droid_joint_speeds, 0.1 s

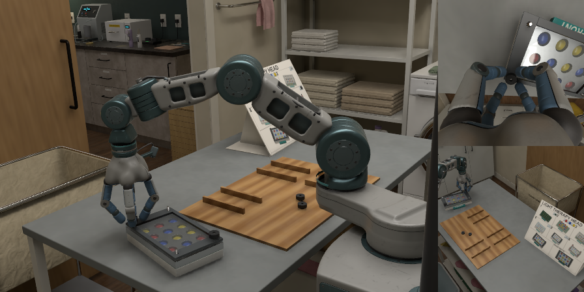R joints 16 -46 47 65 -1 69 -108, 647 202 73, -1 0 -100, -74 67 1, 32, tips 0 -26 158, 25 0 158, 0 25 158, -26 0 157. Torso joints 579. Base. Camera -276 959 634, 61 -73 -32, -78 -63 -5

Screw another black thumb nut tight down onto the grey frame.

[0.09, -0.14, 0.05, -0.08, 0.06, 0.04, -2.33, 0.80, 0.000, 0.000, 0.000, 0.000, 0.000, 0.000, 0.000, 0.000, 0.000, 0.000, 0.000, 0.000, 0.000, 0.000, 0.000, 0.00]
